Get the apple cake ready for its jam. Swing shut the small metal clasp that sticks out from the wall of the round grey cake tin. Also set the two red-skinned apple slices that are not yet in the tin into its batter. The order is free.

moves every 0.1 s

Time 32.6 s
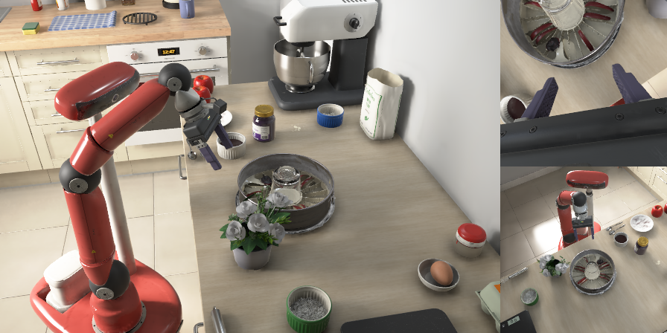C535 R479666500545589493472507404080e389672490

done
